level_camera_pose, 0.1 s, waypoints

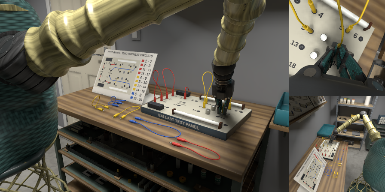R 343 376 908, 19 92 33, 87 -1 -48, 11. Base. Camera 441, -1 33 95, 100 2 0
R586594477519592533587499452011 B500500500

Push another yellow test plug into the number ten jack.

R586594477518593532588500452026 B500500501
